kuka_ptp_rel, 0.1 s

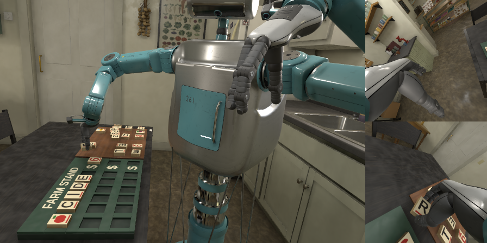R joints 77 71 -108 114 52 -94 158, 337 -455 827, 0 0 -100, -24 -97 0, 45, tips 15 16 124, 21 75 125, 4 76 125. L joints 67 73 -17 131 83 -106 46, 387 339 1183, 0 0 -100, -100 0 0, 96, tips 15 12 123, 21 -106 124, 4 -106 125. Torso joints 320. Base. Camera 709 509 1234, -68 -69 -27, -73 68 9

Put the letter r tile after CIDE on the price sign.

R: PTP_REL {A1 0.68, A2 -2.02, A3 -1.63, A4 2.62, A5 -4.28, A6 0.44, A7 -3.73}
R: GRIP(29.5)
R: SET_thumb({thumb_x 0.0, thumb_y -3.3, thumb_z 0.1})
R: SET_index({index_x -0.1, index_y 1.8, index_z 1.0})
L: PTP_REL {A1 -0.05, A2 0.03, A3 0.02, A4 0.07, A5 0.01, A6 0.03, A7 0.04}
